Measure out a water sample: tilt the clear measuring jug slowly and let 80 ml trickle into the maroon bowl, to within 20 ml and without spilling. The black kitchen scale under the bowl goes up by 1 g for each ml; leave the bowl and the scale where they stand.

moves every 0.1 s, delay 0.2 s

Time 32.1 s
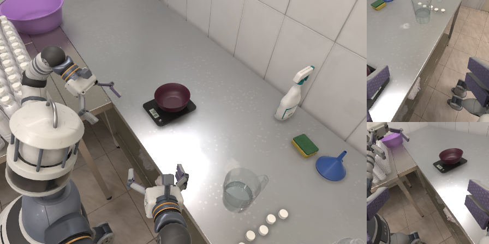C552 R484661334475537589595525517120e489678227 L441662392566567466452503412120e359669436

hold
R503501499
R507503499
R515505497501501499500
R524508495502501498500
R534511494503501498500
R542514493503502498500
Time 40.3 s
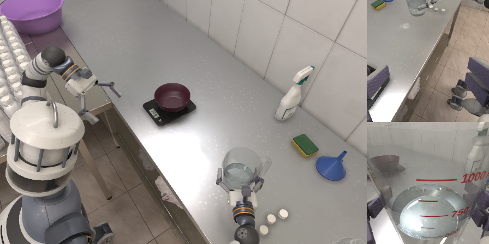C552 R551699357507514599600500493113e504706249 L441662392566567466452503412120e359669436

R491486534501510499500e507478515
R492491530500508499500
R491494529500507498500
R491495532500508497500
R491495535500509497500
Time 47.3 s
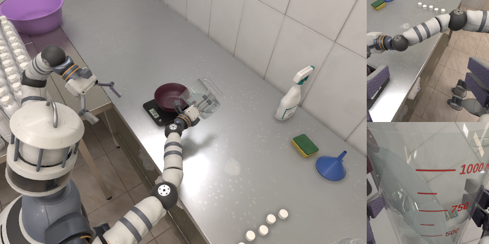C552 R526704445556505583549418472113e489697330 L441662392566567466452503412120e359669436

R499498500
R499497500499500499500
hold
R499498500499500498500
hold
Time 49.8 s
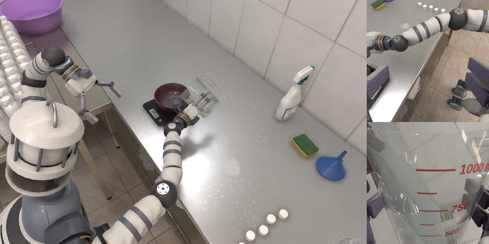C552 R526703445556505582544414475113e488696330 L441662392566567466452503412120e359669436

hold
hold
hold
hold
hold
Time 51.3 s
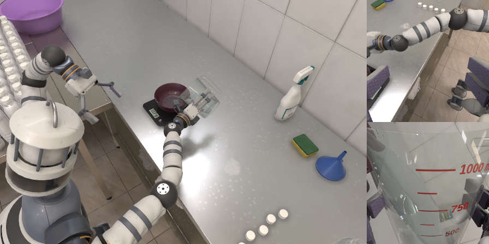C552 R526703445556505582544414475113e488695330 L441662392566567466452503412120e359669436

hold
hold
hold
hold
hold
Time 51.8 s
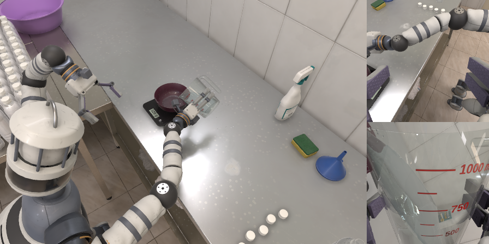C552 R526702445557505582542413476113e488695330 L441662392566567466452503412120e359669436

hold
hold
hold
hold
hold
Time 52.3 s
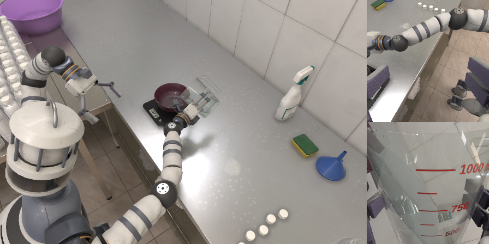C552 R526702445556505582543413476113e488695330 L441662392566567466452503412120e359669436

hold
hold
hold
hold
hold
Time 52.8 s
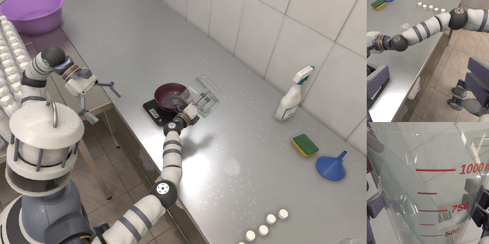C552 R526702445556505582543413476113e488695330 L441662392566567466452503412120e359669436

hold
hold
hold
hold
hold
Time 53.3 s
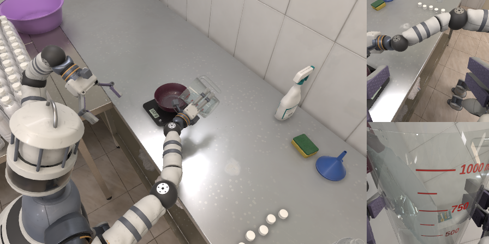C552 R526702445556505582543413476113e488695330 L441662392566567466452503412120e359669436

hold
hold
hold
hold
R500500500501500501500
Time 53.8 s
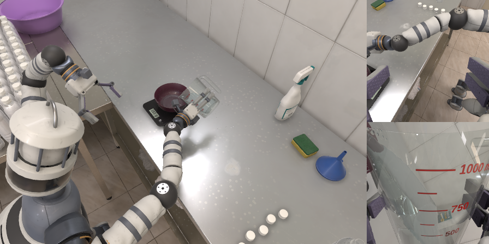C552 R526702445556505582543413476113e488695330 L441662392566567466452503412120e359669436

R501501500502500503500
R501502499502500504500
R502502498503500505500
R503503498504500506500e502509498
R504504498504500507500
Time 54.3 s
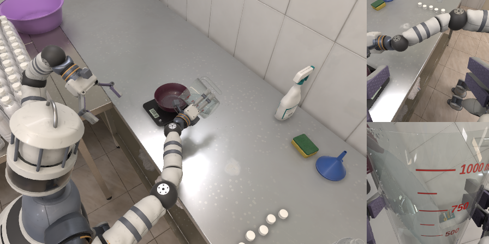C552 R526703445556505583546415474113e488696330 L441662392566567466452503412120e359669436

R504505497504500508500
R504503497505500508500
R505504496505500508500
R506505496505500509500
R505505497506500509500
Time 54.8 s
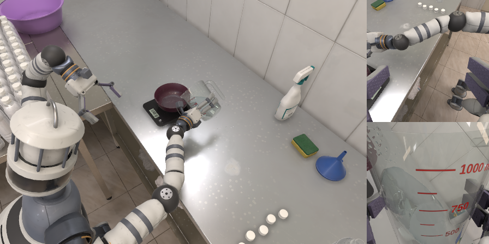C552 R528706444555506583558426466113e489700329 L441662392566567466452503412120e359669436

R504505497506500509500
R504502497505500509500
R504493497505500509500
R504484498505500509500
R503478498505500509500
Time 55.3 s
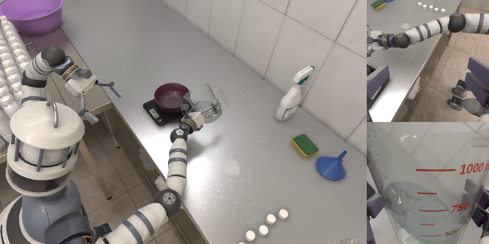C552 R531708442554507584570441459113e491703327 L441662392566567466452503412120e359669436

R502477498505500508500
R501479498505500508500
R501481499504500507500
R501485500503500505500
R501490500502501503500
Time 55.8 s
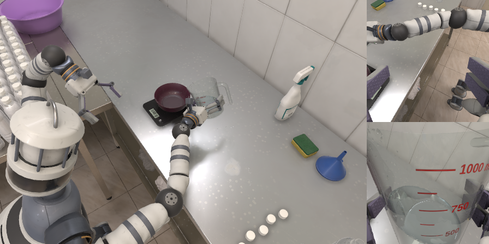C552 R532698441553507584578458455113e492699326 L441662392566567466452503412120e359669436

hold
hold
hold
hold
R500498496501500501500
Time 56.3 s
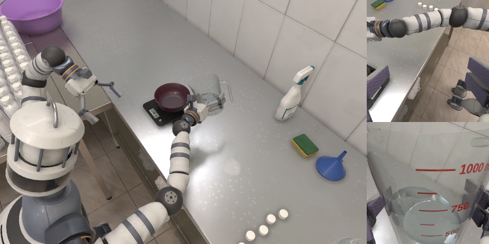C552 R533694441553507584580462453113e492697326 L441662392566567466452503412120e359669436

R501498491501500502500
R504497484501500503500
R506495478502500504500
R508494470503501507500
R509494465504501508500
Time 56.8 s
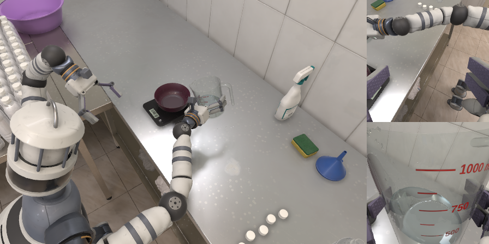C552 R534694436553508584581466452113e496697322 L441662392566566466452503412120e359669436

R510494461504500508500
R511494458504500509500
R510494457503498509500e516504457
R510495456503496508500e513503455
R511497455502494507500
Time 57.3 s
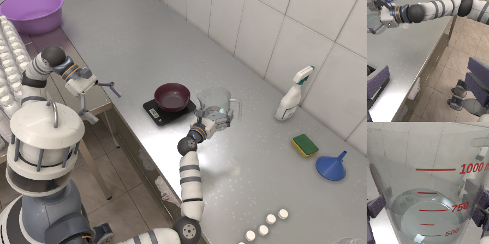C552 R538691416553510585584482450113e506699303 L441662392566566466452503412120e359669436

R510497454502492506500
R510500453501491505500
R510500453500490504500
R508500460500490503500
R506500468500492502500
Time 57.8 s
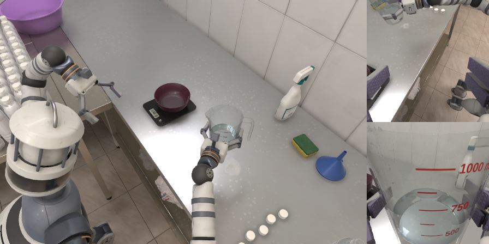C552 R542690394541512590591493459113e511698276 L441662392566566466452503412120e359669436

R506501471500493502500
R507501474500494502500e494478478
R508500477500496501500e495496482
R507500481500496501500e497514487
R505501482500495501500e497521489
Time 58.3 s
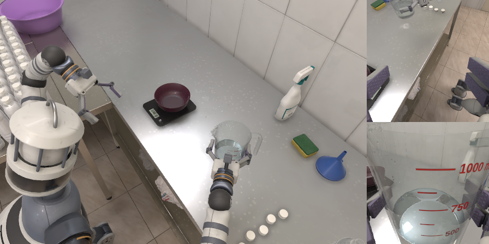C552 R546692375526514596597498475113e508686257 L441662392566567466452503412120e359669436

R504502483500495501500
R506504479501494500500
R508511471501492501500
R510518464500490501500
R510523466500490500500
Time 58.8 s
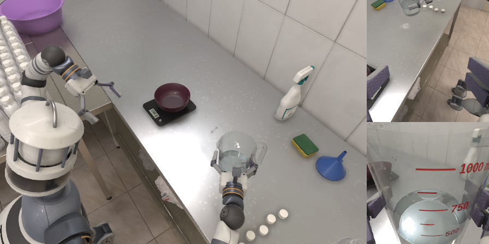C552 R548693366517515597599499483113e506696251 L441662392566566466452503412120e359669436

R508525472501491500500
R506527478501493500500
R505527483500495500500
R504526488499496500500
R503522493
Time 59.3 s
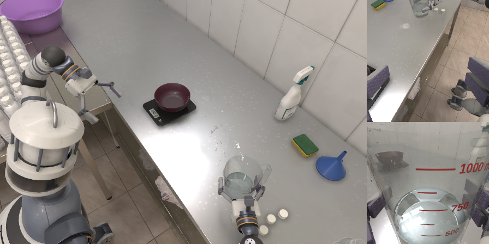C552 R552707349499514599600499501113e503706247 L441662392566567466452503412120e359669436

R501518497
R500513499500500501500
R500509500
R500506500
hold
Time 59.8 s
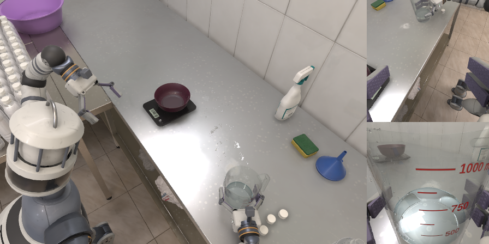C552 R553718346496514599600500504113e502710247 L441662392566567466452503412120e359669436

R500503500
hold
hold
hold
R499500500500500500510
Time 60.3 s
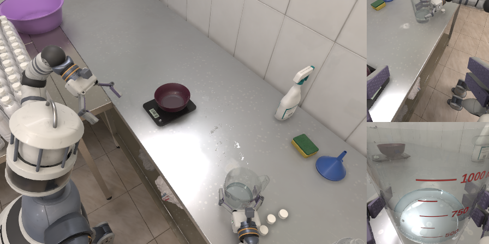C552 R553719346496514599600500504113e502711248 L441662392566567466452503412120e359669436

hold
R500500500
hold
hold
hold
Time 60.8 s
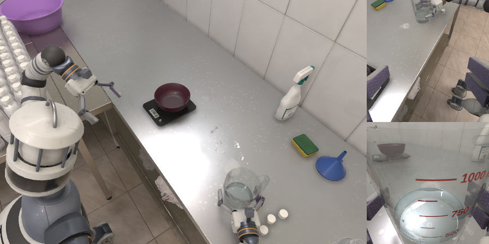C552 R553719346496514599600500504120e502711248 L441662392566567466452503412120e359669436

R500499499
R500499496
R500498491
R501497485
R501497479
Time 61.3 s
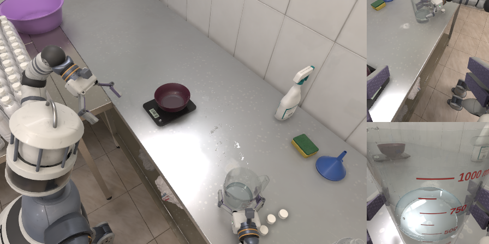C552 R553719345496514599600500504120e502711247 L441662392566567466452503412120e359669436

R501496475
R501494473
R502490472
R502486470
R501481468
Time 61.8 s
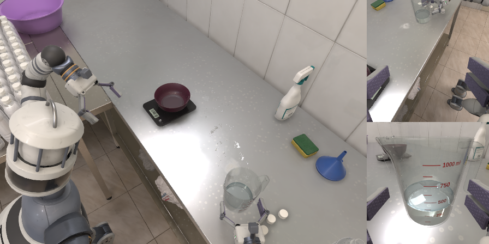C552 R554717334496514599600500504120e499708240 L441662392566567466452503412120e359669436

R501478468
R501479472
R502482477
R501487484
R500492491
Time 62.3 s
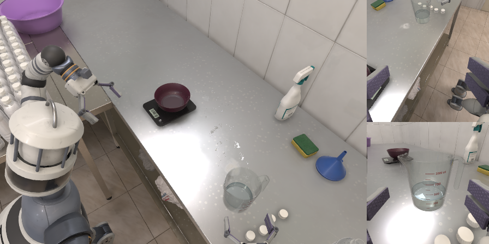C552 R554707317496514599600500504120e495702233 L441662392566566466452503412120e359669436

hold
hold
hold
hold
hold
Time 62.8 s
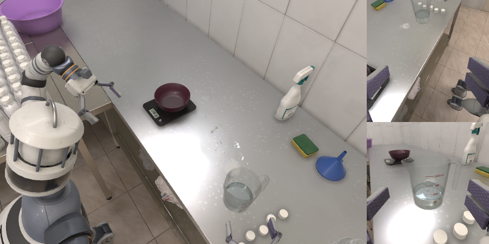C552 R554703313496514599600500504120e494700231 L441662392566567466452503412120e359669436

hold
hold
hold
hold
hold
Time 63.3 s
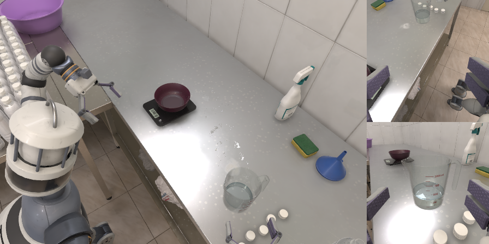C552 R554703313496514599600500504120e494700231 L441662392566567466452503412120e359669436

hold
hold
hold
hold
hold
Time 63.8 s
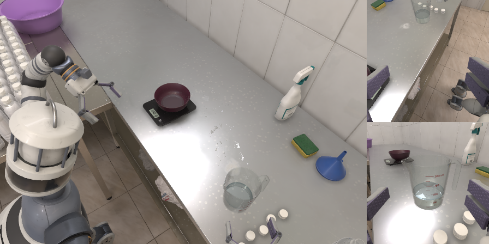C552 R554703313496514599600500504120e494700231 L441662392566567466452503412120e359669436

hold
hold
hold
hold
hold
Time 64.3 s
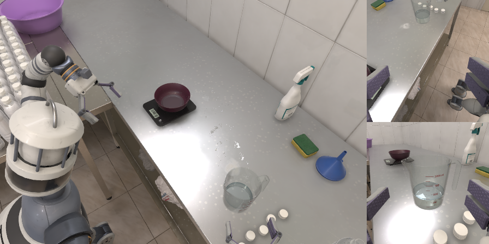C552 R554703313496514599600500504120e494700231 L441662392566567466452503412120e359669436

done
